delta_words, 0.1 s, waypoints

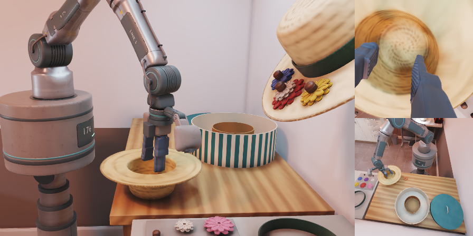R -48 377 908, -4 100 6, 56 7 -83, 55. Base. Camera 467, 0 25 97, 100 -1 0

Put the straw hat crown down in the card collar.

R left 4 down 41 away 2 tipaway 0 open 4 B500500500
